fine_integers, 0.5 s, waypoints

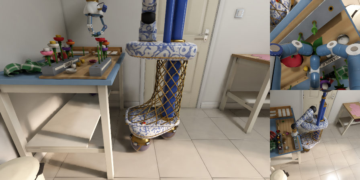R 371 359 1007, 1 0 -100, 94 34 1, 10, tips 0 -13 133, 10 6 132, -12 7 133. Base. Camera 167 1120 1015, -1 -92 -39, -100 1 1
37099,35929,100712,18069,25656,93,957,0,-1329,13320,982,576,13221,-1185,684,13328,0,0,0

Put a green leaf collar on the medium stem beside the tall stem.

36301,36648,97387,17733,25198,-782,0,0,-980,13102,561,346,12920,-652,253,12932,-2,0,0
